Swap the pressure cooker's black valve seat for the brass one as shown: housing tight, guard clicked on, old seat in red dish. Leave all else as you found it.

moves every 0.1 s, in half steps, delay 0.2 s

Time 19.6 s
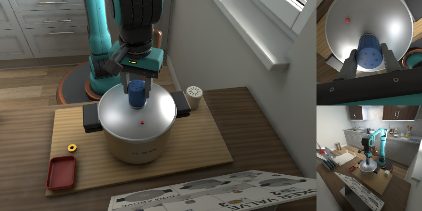C548 R493603351500600500400500499045

hold
hold
hold
R498508502500500500512
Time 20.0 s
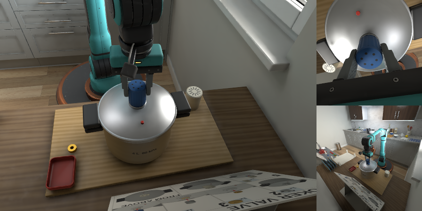C548 R493603351500600500401500486045

hold
hold
R500500502498500500500
R499496504498508500500
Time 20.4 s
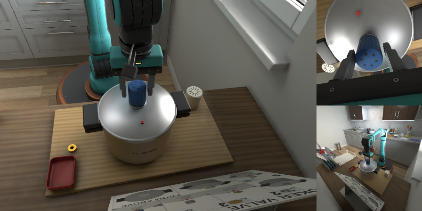C548 R493604350500600501401500486057

R500496502498546500500
R500496502500592500500
R500498502500630500500
R500498502500648500500
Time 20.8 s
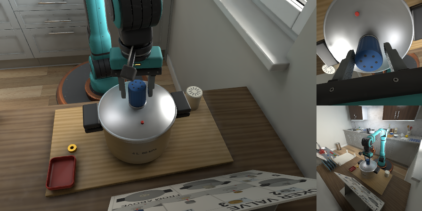C548 R493604351500600500400500503057

R498498502500654500500
R499498503500658500500
R500498503499658498500
R500498503499658499500
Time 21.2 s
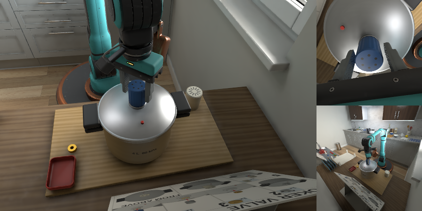C548 R493604351500600500424500565057

R499496502498658499500
R499496502500658500500
R500498502500660500500
R500498502500660500500
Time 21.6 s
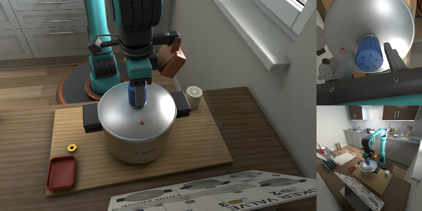C548 R493604351500600500497500600057

R501498502500660500500
R499496503499658498500
R500498503499658498500
R499498502500658500500
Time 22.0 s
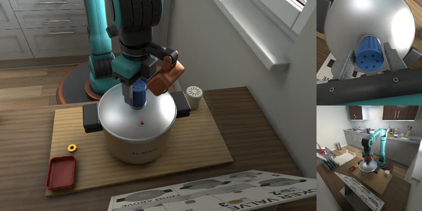C548 R493604350500600500579500561057

R499498502500658500500
R500498502500658500500
R500498502500658500500
R501496504500658500500
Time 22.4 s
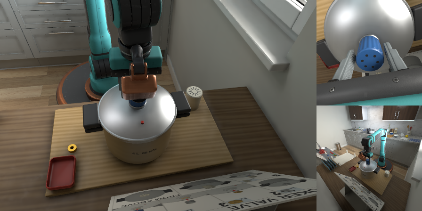C548 R492604350500600500598500483057

R501498502500658500500
R499498503500660500500
R499498501500660500500
R499498502500660500500
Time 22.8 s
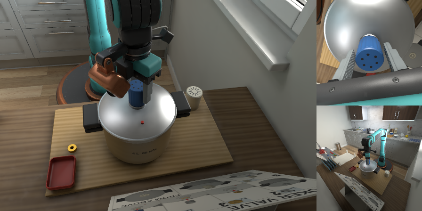C548 R493604350501600500553500415057

R499496502502658501500
R500498502502658500500
R500498502502658500500
R501498502500650500500
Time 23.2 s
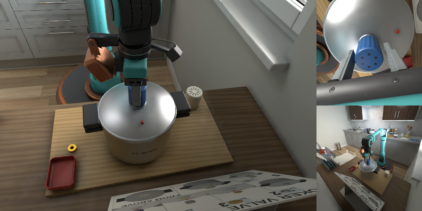C548 R492604350500600500473500404057

R499498503500612500500
R500496503500568500500
hold
R499496502500510500460
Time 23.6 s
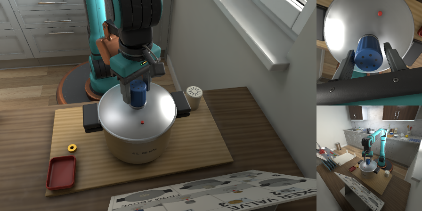C548 R493604350500600500422500438057

R499498502500502500460
R499498502500500500460
R499498502500498500490
R499498502500492500490
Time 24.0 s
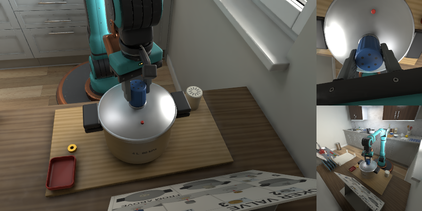C548 R493604351500600500417500445045

R499498502500452500490
R499498502500408500500
R499498502500370500500
R499498501500352500500
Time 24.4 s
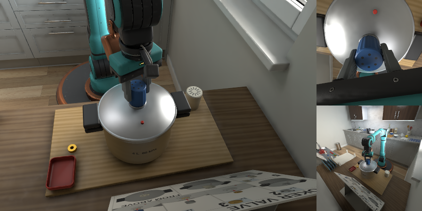C548 R493604351500600500434500425045

R498498501500344500500
R498498501500342500500
R498498502500342500500
R498498502500342500500
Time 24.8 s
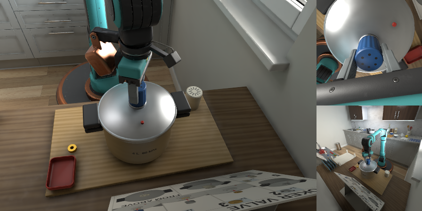C548 R493604351500600500509500400045

R500500502500342500500
R499500502500340500500
R499500502500340500500
R499500501500340500500
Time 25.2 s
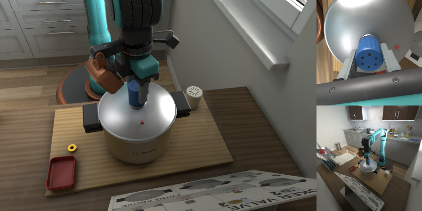C548 R493604350500600500580500440045

R499500503500342500500
R499500503500342500500
R498500502500342500500
R498500502500340500500
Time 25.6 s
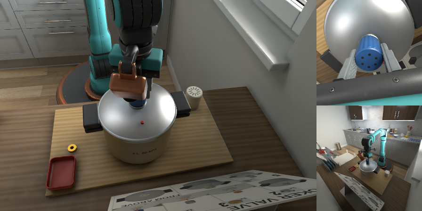C548 R493604350500600500600500508045

R497500503500340500500
R498500504500340500500
R497500503500342500500
R497500502500342500500
